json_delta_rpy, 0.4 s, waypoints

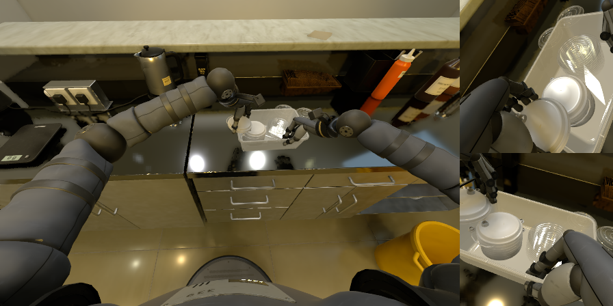R 543 -224 67, -1 47 -88, 100 4 1, 2, tips 15 34 124, 20 50 125, 4 53 124, -13 53 122, -29 52 110. L 603 -62 107, -1 0 -100, -85 53 1, 85, tips 14 4 125, 21 -96 126, 4 -97 125, -12 -92 121, -28 -93 108. Camera 126 -3 519, 63 -2 -78, -4 -100 0

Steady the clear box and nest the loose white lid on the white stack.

{"right": {"position": {"x": 0.0, "y": 0.0, "z": -0.2}, "rotation": {"roll": 0.0, "pitch": 0.3, "yaw": 0.0}, "grip": 0.00, "thumb": {"thumb_x": 1.2, "thumb_y": 12.5, "thumb_z": -3.4}, "index": {"index_x": 0.3, "index_y": -2.5, "index_z": -1.9}, "middle": {"middle_x": 0.1, "middle_y": -0.5, "middle_z": 0.1}, "ring": {"ring_x": 0.2, "ring_y": -1.5, "ring_z": -0.6}, "little": {"little_x": 0.2, "little_y": -0.6, "little_z": -0.5}}, "left": {"position": {"x": 5.9, "y": -27.7, "z": -3.0}, "rotation": {"roll": 0.0, "pitch": -0.1, "yaw": 0.0}, "grip": 0.73, "thumb": {"thumb_x": 1.0, "thumb_y": -4.1, "thumb_z": 1.0}, "index": {"index_x": -0.1, "index_y": 2.5, "index_z": 0.3}, "middle": {"middle_x": 0.0, "middle_y": 1.3, "middle_z": 0.6}, "ring": {"ring_x": 0.0, "ring_y": 0.6, "ring_z": 0.0}, "little": {"little_x": 0.5, "little_y": 0.5, "little_z": -0.1}}}
